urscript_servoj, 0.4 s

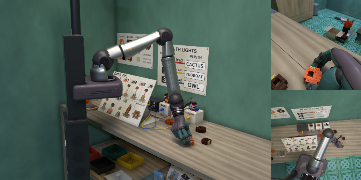R joints 7 70 -13 101 104 -35 26, 438 -283 21, 36 -35 -87, -70 -72 0, 38, tips 15 19 124, 24 71 126, 7 72 125, -11 42 56, -22 42 51. Torso joints 793. Base. Camera -212 -1426 602, 29 93 -24, 95 -30 0
servoj([0.1148, 1.2143, -0.2275, 1.7590, 1.8163, -0.6128, 0.4568])
rq_move(155)
set_thumb([0.015, 0.019, 0.124])
set_index([0.024, 0.071, 0.126])
set_middle([0.007, 0.072, 0.125])
set_ring([-0.011, 0.042, 0.056])
set_little([-0.022, 0.042, 0.051])
set_torso([0.793])
set_base([0.000, 0.000, 0.0000])

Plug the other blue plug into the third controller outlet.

servoj([0.1137, 1.2192, -0.2283, 1.7584, 1.8131, -0.6110, 0.4632])
rq_move(194)
set_thumb([0.016, 0.022, 0.124])
set_index([0.023, 0.069, 0.125])
set_middle([0.007, 0.070, 0.125])
set_ring([-0.011, 0.043, 0.056])
set_base([0.000, 0.000, -0.0001])
